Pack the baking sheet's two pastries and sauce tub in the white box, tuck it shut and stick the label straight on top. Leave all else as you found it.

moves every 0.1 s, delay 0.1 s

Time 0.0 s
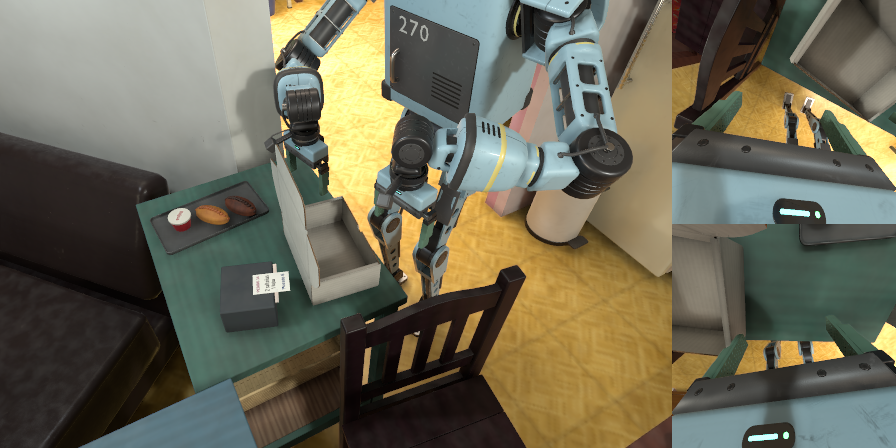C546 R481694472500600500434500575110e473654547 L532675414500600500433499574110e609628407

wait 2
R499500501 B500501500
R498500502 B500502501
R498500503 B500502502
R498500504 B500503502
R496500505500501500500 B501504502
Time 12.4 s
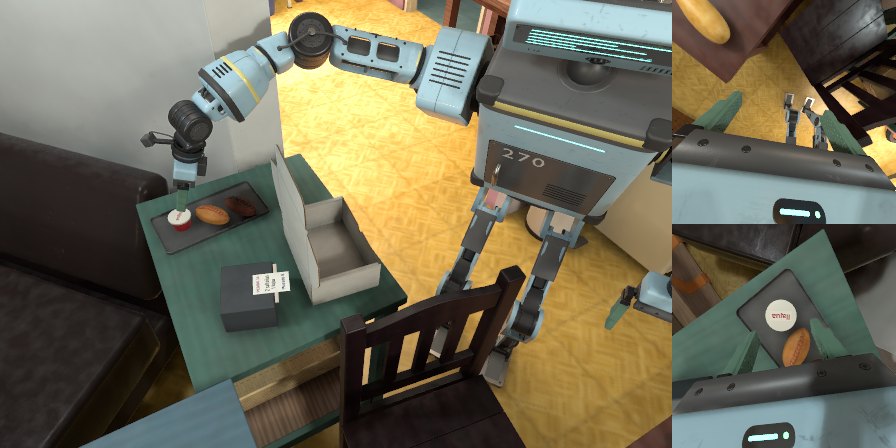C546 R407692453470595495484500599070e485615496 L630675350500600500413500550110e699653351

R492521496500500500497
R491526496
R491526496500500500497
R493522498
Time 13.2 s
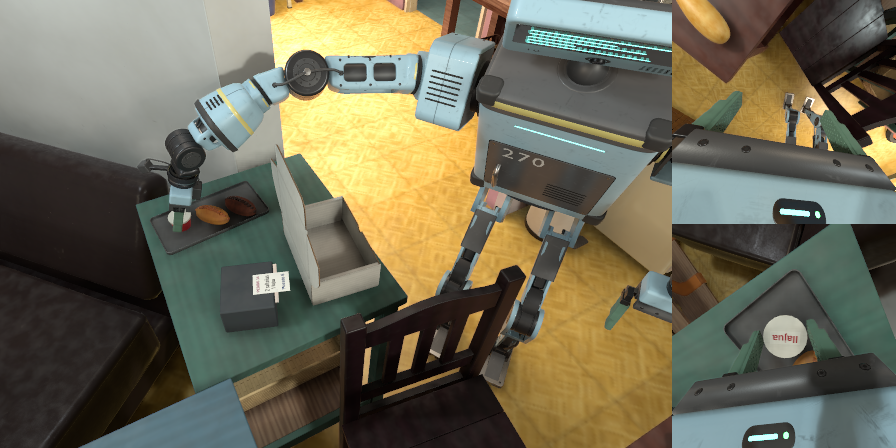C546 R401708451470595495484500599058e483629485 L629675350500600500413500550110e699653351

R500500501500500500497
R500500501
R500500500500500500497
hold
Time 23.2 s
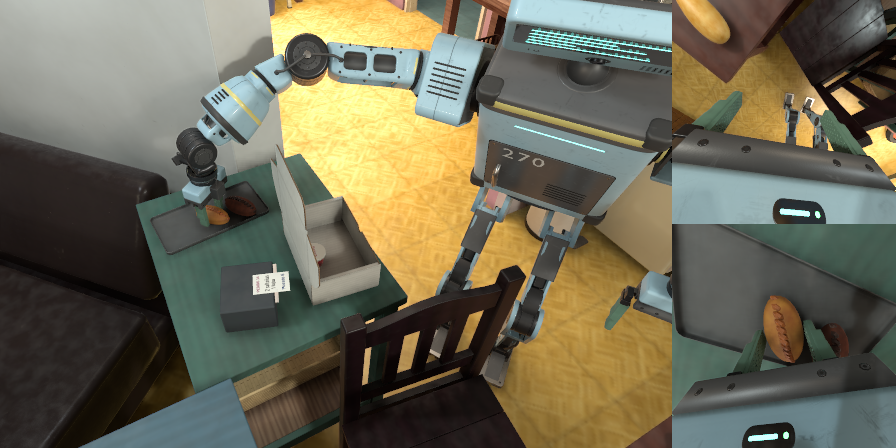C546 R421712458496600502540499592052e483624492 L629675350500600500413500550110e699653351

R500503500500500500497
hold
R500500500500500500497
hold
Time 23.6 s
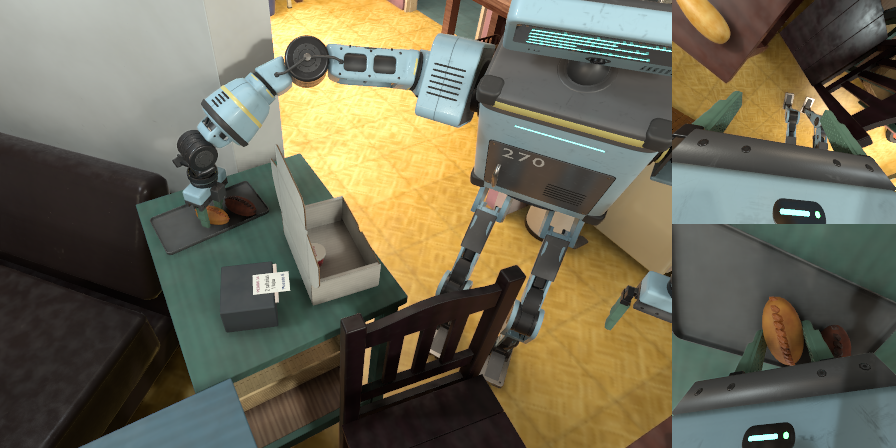C546 R421713457496600502540500592048e483624491 L630675350500600500413500550110e699653351

hold
R500500500500500500497
hold
hold
hold
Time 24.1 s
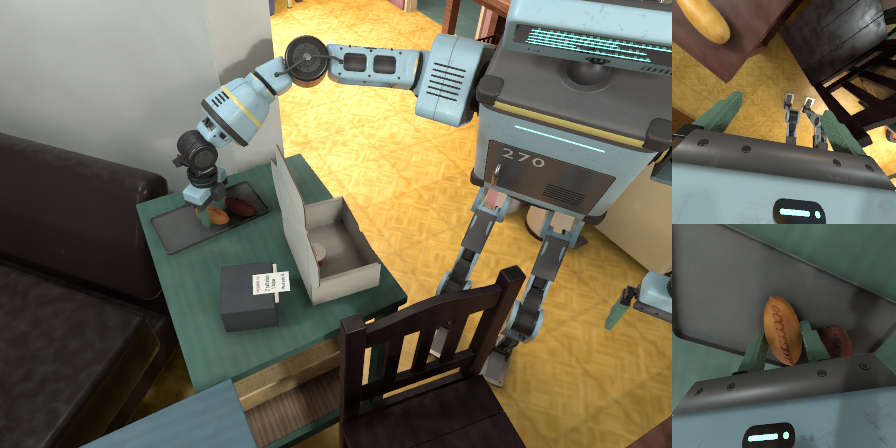C546 R421713457496600502540500592045e483624491 L629675350500600500413500550110e699653351

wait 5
R500497500
R500492501
R497484505500499500500
R494477509500498500500
R492469517500496501500
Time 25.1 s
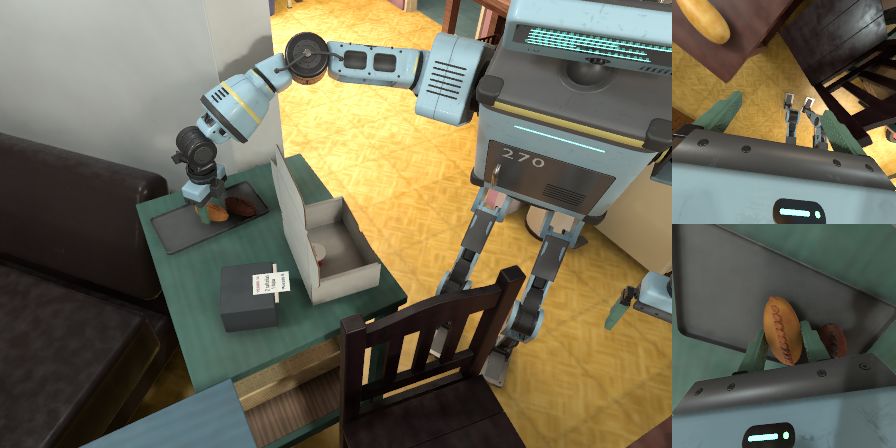C546 R420709458496600502539500592045e484623493 L629675350500600500413500550110e699653351

R493464523500493501500
R498465526500492501500
R504468526500492500500
R509475521500493500500
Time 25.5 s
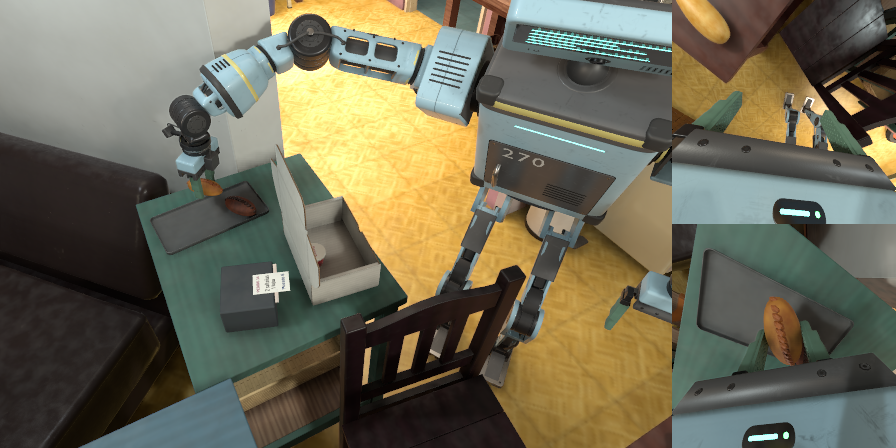C546 R418695467494600502531500595045e485617503 L629675350500600500413500550110e699653351

R513483514500494501500
R514488510500495501500
R514488508500495500500
R514488507500496500500
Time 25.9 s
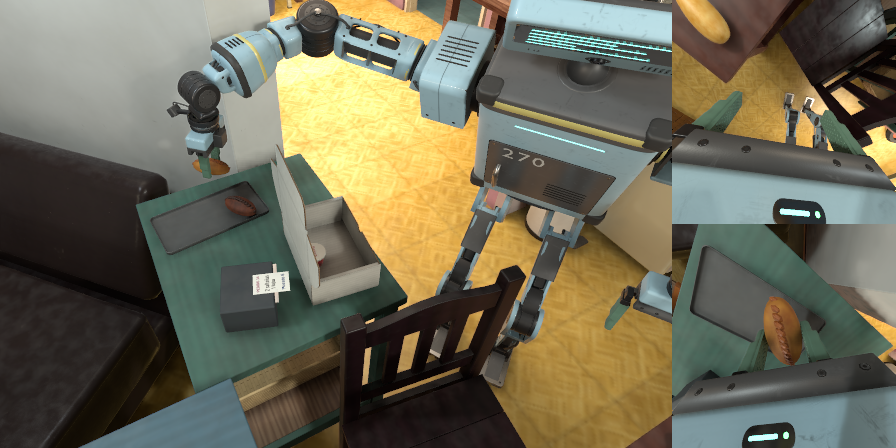C546 R423686475492600501521501598045e489617518 L629675350500600500413500550110e699653351

R518489505501495500500e510494519
R523490504500495501500e512478515
R526490504500495501500e515471514
R528491505500495500500
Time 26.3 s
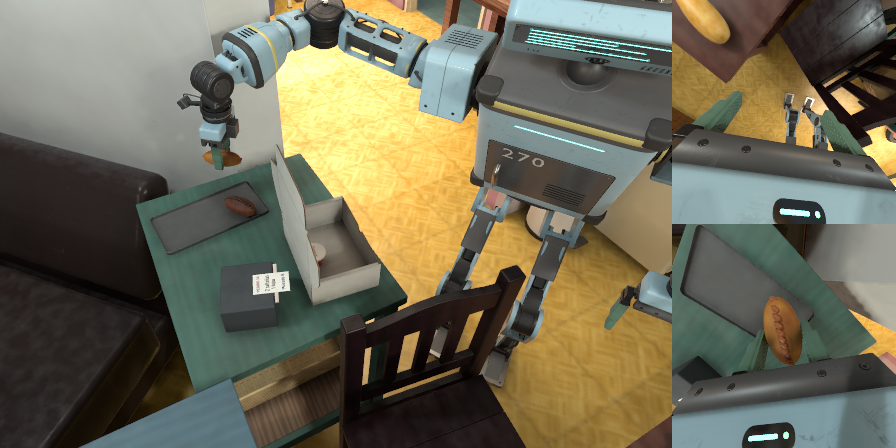C546 R430681478491600500514501599045e493614526 L629675350500600500413500550110e699653351

R536492503500493500500
R546493500500492500500
R553495496500492501500
R553498492500492501500
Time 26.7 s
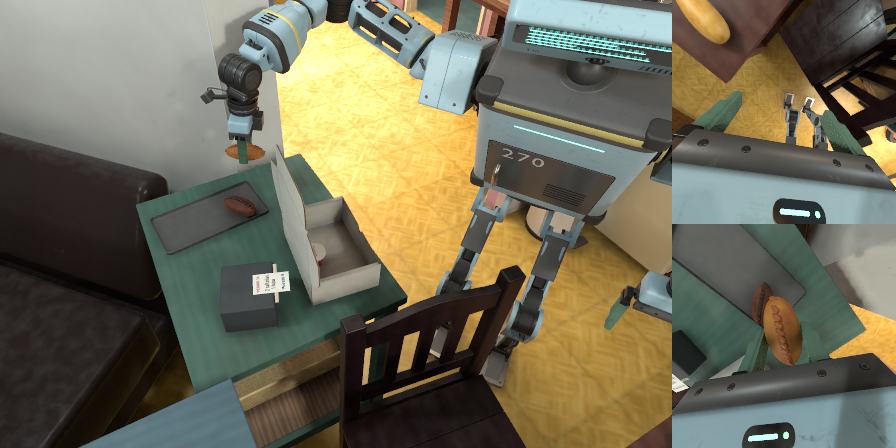C546 R446678479491600500504501600045e502602533 L629675350500600500413500550110e699653351

R552501487500491500500
R550503482500491500500
R548505477500492501500
R545507473500492501500
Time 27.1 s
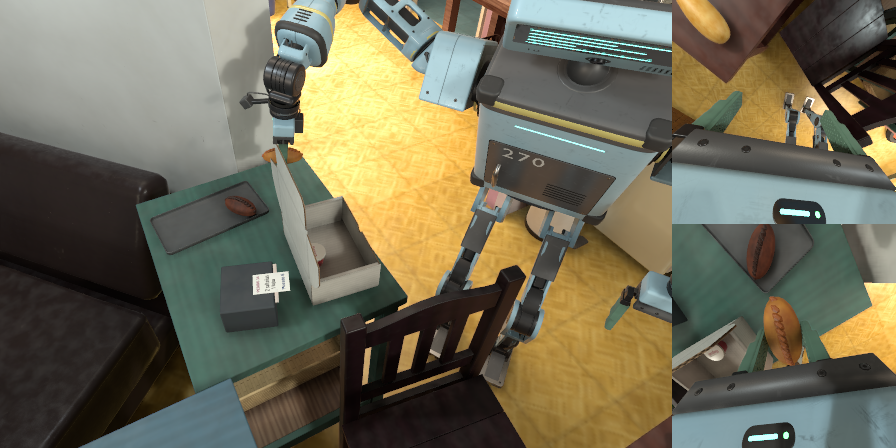C546 R469679474489599499492501600045e509594537 L629675350500600500413500550110e699653351

R541509468500491500500
R536511464500491500500
R527511463499493500500e475518476
R518511464499494500500
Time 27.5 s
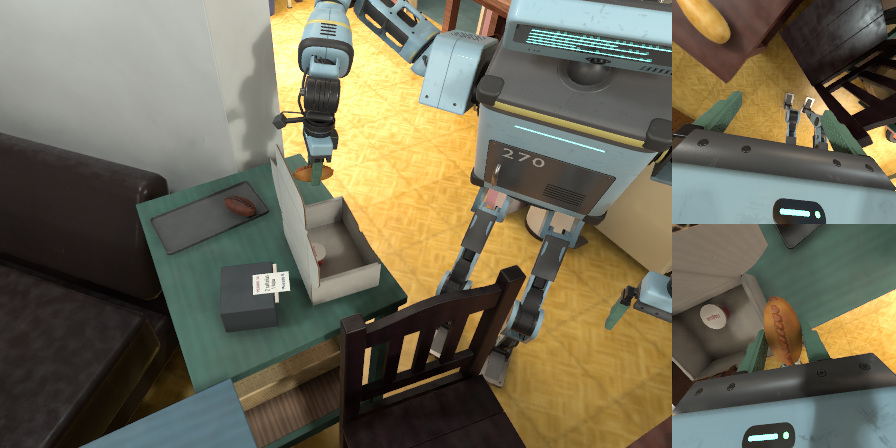C546 R488682460488599498479500598045e504596531 L630675350500600500413500550110e699653351

R513511466499494500500
R508514469500495501500e481512468
R504516471500495501500e488495461
R502522476499496500500e492493463
